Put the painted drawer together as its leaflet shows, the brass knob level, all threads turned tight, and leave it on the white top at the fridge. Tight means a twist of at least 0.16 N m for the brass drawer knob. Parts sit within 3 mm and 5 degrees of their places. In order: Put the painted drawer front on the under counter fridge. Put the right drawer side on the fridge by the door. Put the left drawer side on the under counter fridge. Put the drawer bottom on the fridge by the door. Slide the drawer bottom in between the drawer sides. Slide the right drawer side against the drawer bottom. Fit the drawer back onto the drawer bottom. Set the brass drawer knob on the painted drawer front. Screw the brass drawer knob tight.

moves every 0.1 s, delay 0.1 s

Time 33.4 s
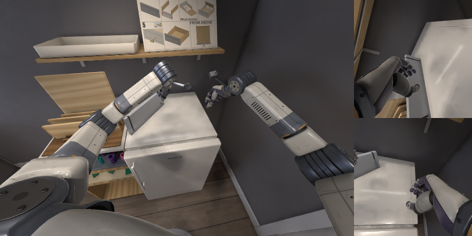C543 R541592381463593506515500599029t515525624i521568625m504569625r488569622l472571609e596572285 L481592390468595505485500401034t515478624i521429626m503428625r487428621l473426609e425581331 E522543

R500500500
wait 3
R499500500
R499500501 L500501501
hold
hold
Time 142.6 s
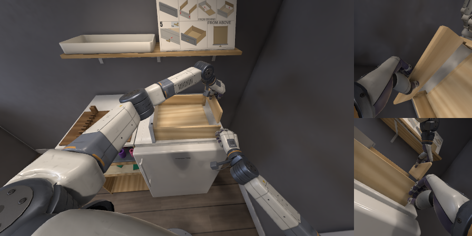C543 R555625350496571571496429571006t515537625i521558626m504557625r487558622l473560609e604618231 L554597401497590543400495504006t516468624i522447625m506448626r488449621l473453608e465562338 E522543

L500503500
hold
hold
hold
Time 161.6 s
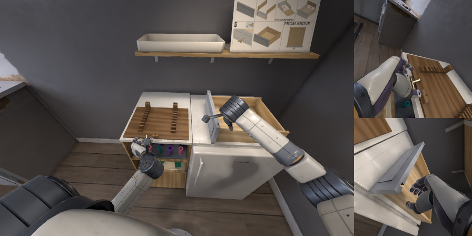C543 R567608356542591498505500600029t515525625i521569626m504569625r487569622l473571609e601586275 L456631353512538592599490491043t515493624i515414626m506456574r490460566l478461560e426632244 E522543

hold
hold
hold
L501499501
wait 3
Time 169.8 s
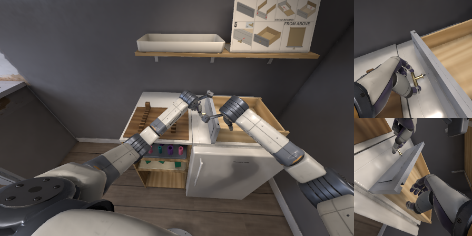C543 R567608356542591498505500600029t515525625i521569626m504569625r487569622l473571609e601586275 L539622396539592498495500400028t516482624i515423625m506455563r490458556l478458551e458605321 E522543

hold
hold
hold
L502500500
L503500500
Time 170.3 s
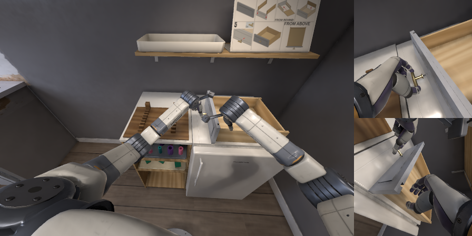C543 R567608356542591498505500600029t515525625i521569626m504569625r487569622l473571609e601586275 L539622396539592498495500400028t515482624i515423625m506455563r490457556l478458551e459605321 E522543

L503500500
L502500500
L502500500
L503500500
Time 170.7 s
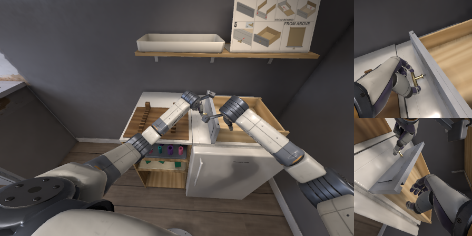C543 R567608356542591498505500600029t515525625i521569626m504569625r487569622l473571609e601586275 L540622396539592498495500400028t515482624i515423625m506455563r490457556l478458551e460605321 E522543

L503500500
L503500500
L503500500
L504500500
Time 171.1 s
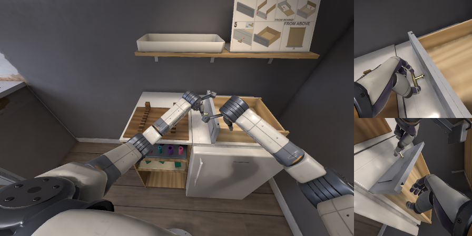C543 R567608356542591498505500600029t515525625i521569626m504569625r487569622l473571609e601586275 L542622396539592498495500400028t515482624i515423625m506455563r490457556l478458551e461605321 E522543

hold
L502500499
hold
L501500500
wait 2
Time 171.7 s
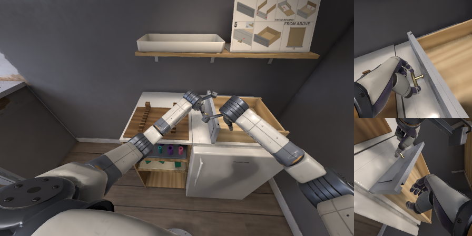C543 R567608356542591498505500600029t515525625i521569626m504569625r487569622l473571609e601586275 L542622396539592498495500400029t515483624i515422625m506455563r490457556l478458551e462604321 E522543

Lt501491499i501509499
Lt501500500i501500500
Lt500502500i500498500
Lt500504500i500496500
Lt500511500i500490500m500501503r500501502l500501501
Lm500501507r500502504l500501504
L500500500t500507500i500495500m500502507r500501503l500501503
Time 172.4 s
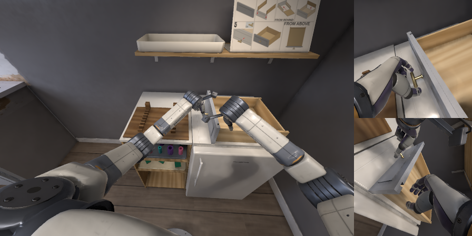C543 R567608356542591498505500600029t515525625i521569626m504569625r487569622l473571609e601586275 L543622396539592498495500400042t514492624i515413626m506456566r490458558l478459553e462604321 E522543

Lt500502500m500500506r500501506l501501505
L497497500499499499500m500500505l501501504
L492491499498499498500r500501505l501501504e491498503
L488488498496498495500r500500502
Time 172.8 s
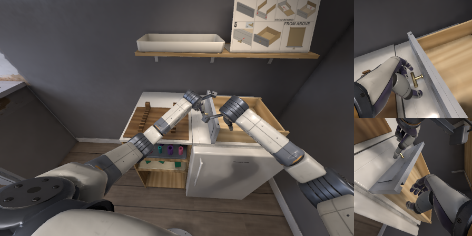C543 R567608356542591498505500600029t515525625i521569626m504569625r487569622l473571609e600586275 L541621396541591497496499400045t515494624i515412625m506457573r490460564l479461558e460604321 E522543

L488489498494498492500m500500501r500500502
L490493496492497489500l500500501
L493496495490496487500
L494498494489495486500
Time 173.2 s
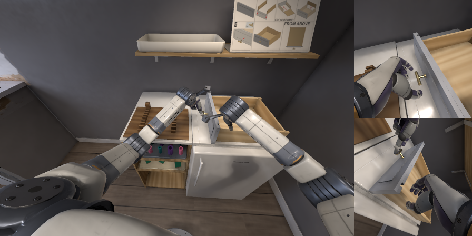C543 R567608356542591498505500600029t515525625i521569626m504569625r487569622l473571609e601586275 L538617394553584490500489401045t515494624i515412626m506457574r490460566l478461560e457606320 E522543

L494497494488495486500
L494498493488495486500
L494498493489495485500
L494499493489495485500
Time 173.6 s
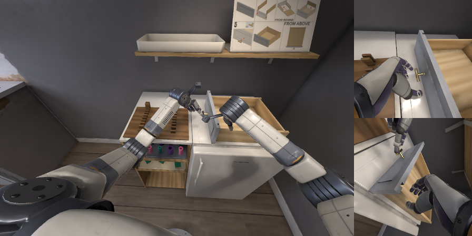C543 R567608356542591498505500600029t515525625i521569626m504569625r487569622l473571609e601586275 L536615391570569482503472404045t515494624i515412626m506457574r490460566l478461560e455610316 E522543

L495498493489495485500
L495498493488495485500
L495498492489495486500
L495498493489495486500
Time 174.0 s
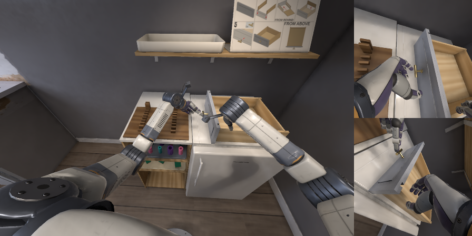C543 R567608356542591498505500600029t515525625i521569626m504569625r487569622l473571609e601586275 L534614388584550478502457410045t515494624i515412626m506457574r490460566l478461560e454615312 E522543

L495499493489495485500e494510489
L495499492488496485500e488508490
L494499492488496485500e488508490
L495498492489495485500e494510487
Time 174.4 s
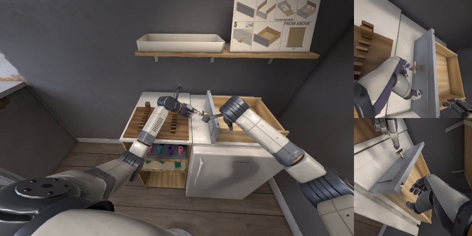C543 R567608356542591498505500600029t515525625i521569626m504569625r487569622l473571609e601586275 L533612385594527478497443418045t515494624i515412626m506457574r490460566l478461560e450619307 E522543

L495499492489495485500
L496498492489495486500
L497499493490496487500e493507489
L498499495492497490500e489504493
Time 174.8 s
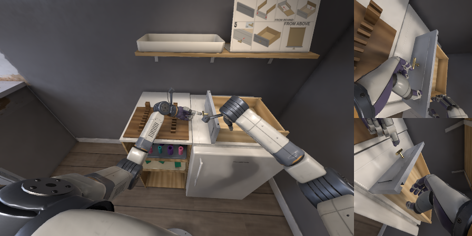C543 R567608356542591498505500600029t515525625i521569626m504569625r487569622l473571609e600586275 L531611382598505482490432427045t515494624i515412626m506457574r490460566l478461560e449623301 E522543

L497500496495498493500
L499499498497499496500
L500500499
hold
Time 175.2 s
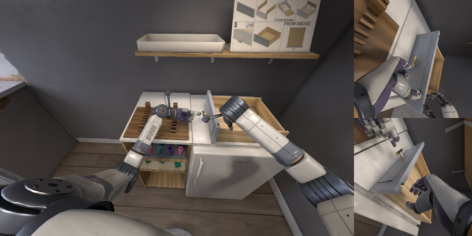C543 R567608356542591498505500600029t515525625i521569626m504569625r487569622l473571609e601586275 L531610381599497484487429431045t515494624i515412626m506457574r490460566l478461560e447624300 E522543

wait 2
Lt505497501i500497500m500500501
Lt527483500i502482496m500501515r500501505l501500501
Lt550459489i506467490m498471545r499491534l500499516
Lt551437470i509457479m497419544r494449554l492478540
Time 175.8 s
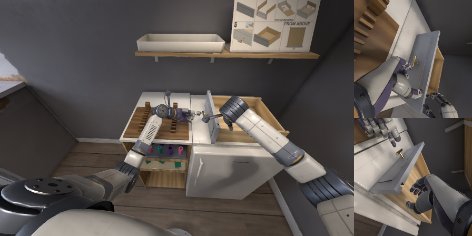C543 R567608356542591498505500600029t515525625i521569626m504569625r487569622l473571609e601586275 L531610381599497484487429431041t531486626i516402624m506458584r490461570l479461561e447624300 E522543

Lt524427455i509467480m499398514r493405531l481438537
Lt491437458i506480485m501423486r494411501l480421509
Lt482463475i503491492l488443489
Lt487487492i501497498m500493494l496478488
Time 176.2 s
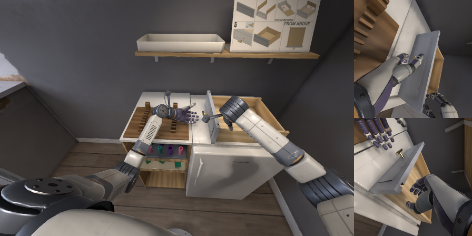C543 R567608356542591498505500600029t515525625i521569626m504569625r487569622l473571609e601586275 L531610381599497484487429431030t567403577i526361602m504356610r483368609l460393598e447624300 E522543

Lt494503506i502507506m500519511r501507505l500498498
Lt494512514i502519515m500576514r503554517l503523512
Lt486518517i503522516m501603477r506594490l513564505
Lt478519514i501522513m501579443r506586450l517576472
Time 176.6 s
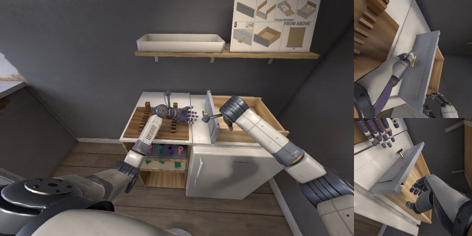C543 R567608356542591498505500600029t515525625i521569626m504569625r487569622l473571609e601586275 L531610381599498484487429431002t554405584i528372611m504403625r485396620l461397599e447624300 E522543

Lt481513507m501533445r503546443l513552453
Lt489505501i500508504r501509466l508517463
Lt498502500m500500493
Lt500502500r500499494l501499495
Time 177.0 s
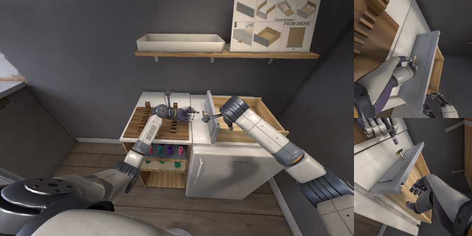C543 R567608356542591498505500600029t515525625i521569626m504569625r487569622l473571609e601586275 L531610381599498484487429431000t533419594i529389621m505460566r490464564l478463559e447624300 E522543

L506500500r500498496l500499496
L518499499500499499500t500502501e507499502
L525499499t499501501r500499499e505497506
L523499499e503496507
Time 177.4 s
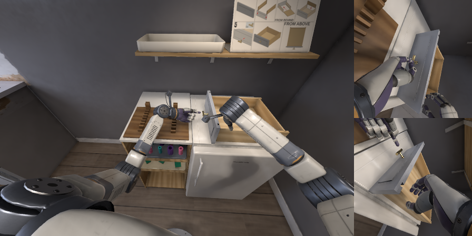C543 R567608356542591498505500600029t515525625i521569626m504569625r487569622l473571609e601587275 L535610380599497485487429431000t533422594i529390622m505460564r490462559l478463555e449623301 E522543

L514502498
L506506493
L501511491
L499515493
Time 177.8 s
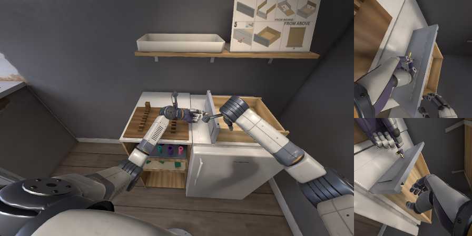C543 R567608356542591498505500600029t515525625i521569626m504569625r487569622l473571609e601586275 L540611379599497485487429431000t532422594i529390622m505460564r490462559l478463555e449624300 E522543

L500518498
L500520504i498499499e497500500
L500517511i498498499e497496507
L500510517
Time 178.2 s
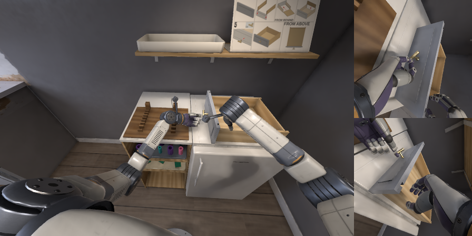C543 R567608356542591498505500600029t515525625i521569626m504569625r487569622l473571609e601586276 L541618379599497485487429430000t532422594i529393622m505460564r490462559l478463555e449624300 E522543

L501503520i499495498
L501496520i500495498
L501489516i501495498
L500483511
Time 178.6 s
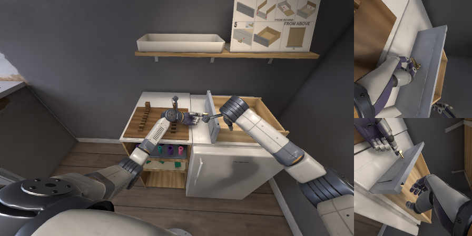C543 R567608356542591498505500600029t515525625i521569626m504569625r487569622l473571609e601586275 L541619386599497485487429431000t532422594i526390621m505460564r490462559l478463555e451621305 E522543

L500480504i503498499
L500480496i503500500
L500483488i503501500
L499488483i503501501
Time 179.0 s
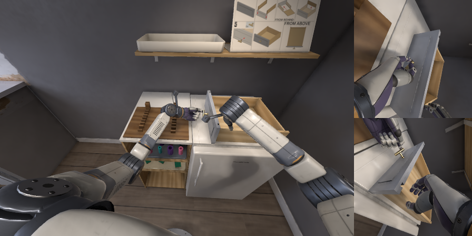C543 R567608356542591498505500600029t515525625i521569626m504569625r487569622l473571609e601586275 L541612387599497485487429431000t532422594i529385619m505460564r490462559l478463555e450620306 E522543

L499496481
L499504480i500503502
L500511483i498507503
L500517488i497508504
